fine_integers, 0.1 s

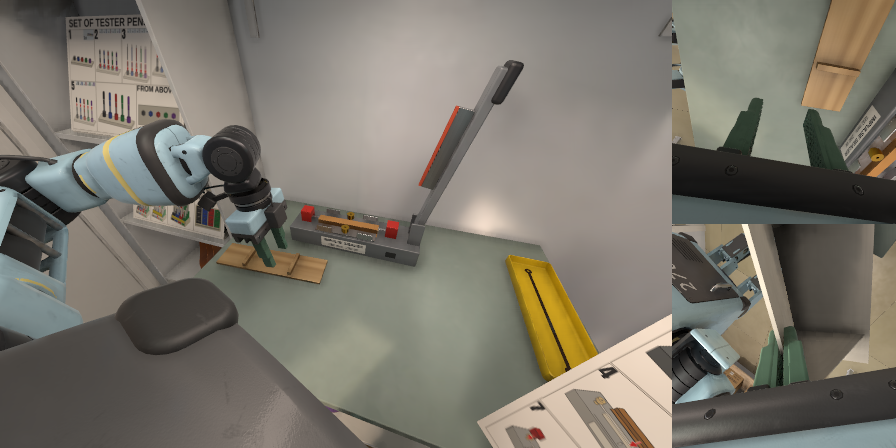R 353 -312 300, -41 28 -87, 72 -49 -50, 3. L 361 346 145, 6 -14 -99, 94 34 1, 43. Base. Head 37 39. Camera 173 51 485, 62 46 -63, 60 -80 0
35259,-31185,29987,-23508,-12449,3340,270,36077,34618,14535,17263,24695,-1226,4301,0,0,0,6406,6810

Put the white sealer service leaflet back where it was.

35258,-31138,30077,-23473,-12437,3380,32,36066,34665,14524,17252,24698,-1230,4301,-54,50,593,6396,6803
